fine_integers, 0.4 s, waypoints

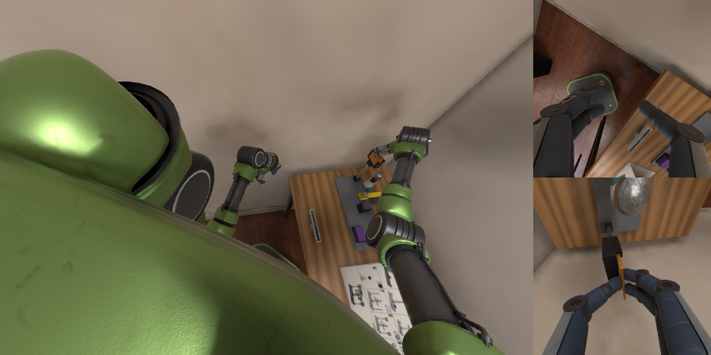R 763 -96 295, 15 33 -93, -72 69 12, 0, tips 0 -7 145, 12 8 146, -12 8 146. L 404 261 233, 0 0 -100, 93 -37 0, 46, tips 0 32 145, 12 -31 146, -12 -31 147. Base. Camera 84 37 1029, 35 25 -90, 58 -81 0
76309,-9605,29458,-10903,26322,3604,0,0,-687,14473,1152,750,14597,-1151,834,14599,40354,26136,23319,-25927,-17669,42,4626,0,3238,14537,1152,-3086,14630,-1151,-3110,14653,0,0,0

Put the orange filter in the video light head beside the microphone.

76299,-9544,29461,-10907,26336,3606,260,0,-901,14479,1152,1108,14628,-1151,1169,14618,40386,26146,23308,-25925,-17667,41,4643,0,3169,14540,1152,-3081,14622,-1151,-3120,14647,7,10,7
